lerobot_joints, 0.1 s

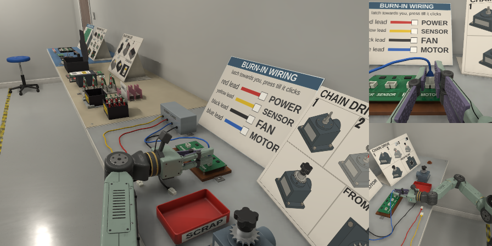R joints 40 92 -76 122 -164 75 78, 838 186 913, 98 17 -7, 17 -98 1, 15. Torso joints 422. Camera 578 -444 1296, 28 88 -39, 95 -30 0
{"j1.pos": 39.6, "j2.pos": 91.8, "j3.pos": -76.4, "j4.pos": 122.4, "j5.pos": -163.8, "j6.pos": 75.0, "j7.pos": 77.6, "grip.pos": 13, "t1.pos": 422.4}

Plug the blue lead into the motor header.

{"j1.pos": 39.5, "j2.pos": 92.1, "j3.pos": -76.8, "j4.pos": 122.1, "j5.pos": -162.4, "j6.pos": 75.0, "j7.pos": 77.5, "grip.pos": 0, "t1.pos": 420.9}
